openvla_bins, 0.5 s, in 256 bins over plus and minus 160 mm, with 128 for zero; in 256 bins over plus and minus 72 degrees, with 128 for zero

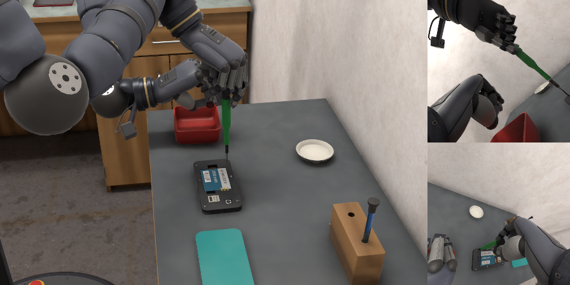R 19 -74 951, 2 86 51, 94 16 -31, 1, tips 16 37 124, 15 62 125, 7 45 63, -10 43 56, -22 42 51. L 23 -86 1080, 85 29 44, -51 69 52, 0, tips 21 -44 81, 17 -48 124, 6 -44 74, -10 -40 66, -23 -38 60. Base. Camera 1489, -1 -83 -56

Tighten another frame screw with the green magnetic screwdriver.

129 126 125 128 93 105 0 128 128 128 128 128 128 128 128 128 128 128 128 128 128 128 128 128 128 128 128 128 0 128 128 128 128 128 128 128 128 128 128 128 128 128 128 128 128 128 128
